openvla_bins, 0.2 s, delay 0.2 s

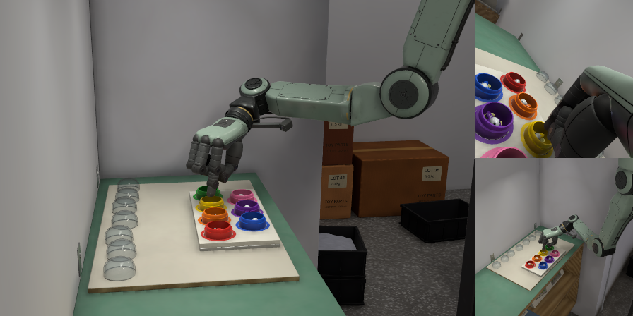R -54 63 1248, -23 97 -8, -50 -19 -85, 0, tips 27 53 96, 23 58 149, 8 53 90, -13 48 80. Base. Camera 464, 1 -96 -27

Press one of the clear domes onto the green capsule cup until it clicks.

128 128 128 128 128 128 0 128 128 128 128 128 128 128 128 128 128 128 128 128 128 128
